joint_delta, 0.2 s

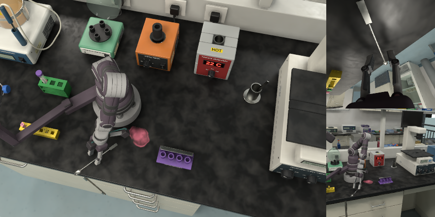R joints 2 39 -29 144 3 -12 60, 138 -158 887, 4 -41 -91, 99 10 0, 28. Camera 501 -97 1901, -35 20 -91, 53 85 -1

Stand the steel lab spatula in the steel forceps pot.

R478564511501491452551500
